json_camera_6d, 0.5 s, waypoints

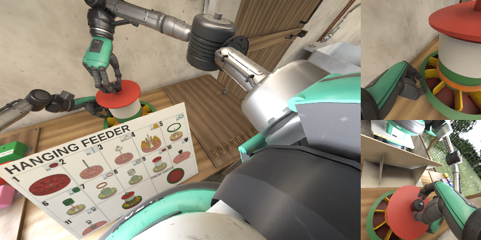R -232 -124 428, -3 61 79, -20 77 -60, 43, tips 15 18 124, 23 75 125, 6 76 125, -10 40 66, -21 39 59. L -358 -28 583, 39 61 69, -12 78 -61, 5, tips 15 -32 124, 15 -61 126, 6 -44 75, -10 -40 66, -21 -39 60. Base. Head -31 50. Camera 517, 3 -60 -80
{"right": {"position": [-0.232, -0.124, 0.428], "rotation": [0.980, 0.170, -0.100, -0.196, 0.774, -0.602], "gripper": 0.043, "thumb": [0.015, 0.018, 0.124], "index": [0.023, 0.075, 0.125], "middle": [0.006, 0.076, 0.125], "ring": [-0.010, 0.040, 0.066], "little": [-0.021, 0.039, 0.059]}, "left": {"position": [-0.358, -0.028, 0.583], "rotation": [0.914, -0.152, -0.376, -0.123, 0.779, -0.614], "gripper": 0.005, "thumb": [0.015, -0.032, 0.124], "index": [0.015, -0.061, 0.126], "middle": [0.006, -0.044, 0.075], "ring": [-0.010, -0.040, 0.066], "little": [-0.021, -0.039, 0.060]}, "base": [0.000, 0.000, 0.000], "head": [-0.549, 0.878]}

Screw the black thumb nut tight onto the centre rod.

{"right": {"position": [-0.233, -0.125, 0.428], "rotation": [0.974, 0.190, -0.124, -0.227, 0.775, -0.590], "gripper": 0.030, "thumb": [0.015, 0.020, 0.125], "index": [0.023, 0.066, 0.125], "middle": [0.006, 0.067, 0.125], "ring": [-0.010, 0.041, 0.066], "little": [-0.021, 0.040, 0.059]}, "left": {"position": [-0.358, -0.027, 0.584], "rotation": [0.914, -0.153, -0.377, -0.123, 0.779, -0.615], "gripper": 0.006, "thumb": [0.015, -0.032, 0.124], "index": [0.014, -0.064, 0.125], "middle": [0.006, -0.043, 0.075], "ring": [-0.010, -0.041, 0.066], "little": [-0.021, -0.039, 0.060]}, "base": [0.000, 0.000, 0.000], "head": [-0.548, 0.878]}
